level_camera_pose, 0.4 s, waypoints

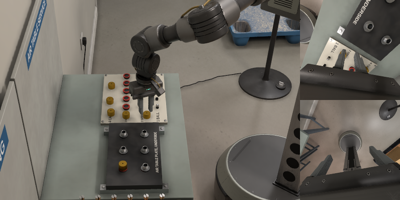R 426 851 1985, 0 100 0, 60 0 80, 110. L -9 1150 1373, 0 100 -1, -93 -1 -37, 26. Camera 2088, 0 63 78, 100 -1 0
R607713746500600500560500580110 L498787593500600499407499463026

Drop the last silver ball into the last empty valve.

L507792614500600500407500463026
